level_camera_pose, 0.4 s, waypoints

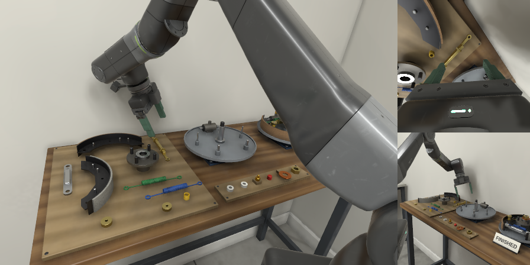R -110 310 688, 35 92 18, 20 -25 95, 93. Base. Camera 386, 4 43 90, 100 -9 0
R472577422535592518520475595093 B500500500

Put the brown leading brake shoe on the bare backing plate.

R445578410508600504572491569093
